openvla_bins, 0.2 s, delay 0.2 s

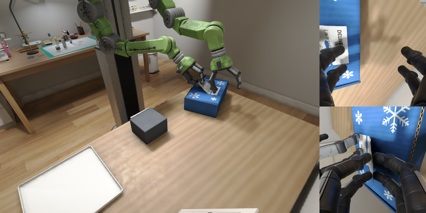R 210 -128 900, 71 70 12, -56 45 69, 0, tips 19 -9 145, 18 7 146, -18 6 146, -18 -9 147. L 316 -91 837, 32 91 27, 83 -13 -55, 92, tips 19 54 147, 18 -54 146, -18 -54 147, -18 55 147. Base. Camera 554, -6 -80 -59

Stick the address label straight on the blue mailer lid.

128 128 128 128 128 128 49 128 124 129 128 133 129 128 138 128 128 123 128 128 128 128 128 128 128 186 128 128 128 128 128 129 128 128 128 128 128 128 128 128 128
